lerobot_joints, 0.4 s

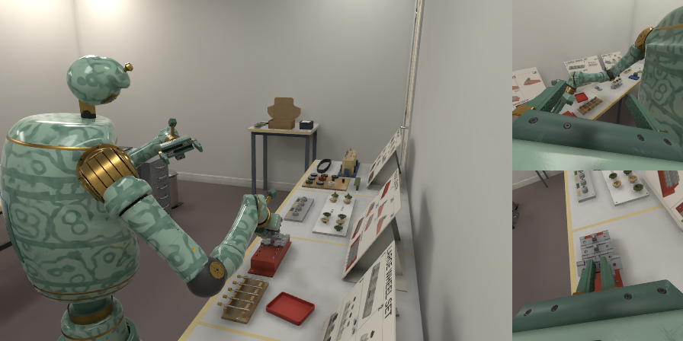R joints 36 30 -37 103 60 -70 -158, 566 -121 911, 57 46 -68, 62 -79 -1, 11. L joints 32 50 -19 125 -69 70 -87, 362 107 1157, -10 -99 -7, -96 11 -25, 110. Torso joints 342. Base. Camera -69 -1096 1469, 49 82 -28, 86 -52 -1
{"right_j1.pos": 36.2, "right_j2.pos": 30.4, "right_j3.pos": -37.3, "right_j4.pos": 102.9, "right_j5.pos": 60.3, "right_j6.pos": -70.2, "right_j7.pos": -157.7, "right_grip.pos": 10, "left_j1.pos": 32.0, "left_j2.pos": 49.7, "left_j3.pos": -19.0, "left_j4.pos": 124.8, "left_j5.pos": -69.4, "left_j6.pos": 69.8, "left_j7.pos": -86.9, "left_grip.pos": 100, "t1.pos": 341.9, "forward.pos": 0.0, "left.pos": 0.0, "turn_left.pos": 0.0}

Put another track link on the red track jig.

{"right_j1.pos": 35.7, "right_j2.pos": 29.2, "right_j3.pos": -37.3, "right_j4.pos": 99.7, "right_j5.pos": 61.2, "right_j6.pos": -68.9, "right_j7.pos": -161.0, "right_grip.pos": 0, "left_j1.pos": 32.0, "left_j2.pos": 49.7, "left_j3.pos": -19.0, "left_j4.pos": 124.7, "left_j5.pos": -69.4, "left_j6.pos": 69.8, "left_j7.pos": -87.0, "left_grip.pos": 100, "t1.pos": 342.1, "forward.pos": 0.0, "left.pos": 0.0, "turn_left.pos": 0.0}
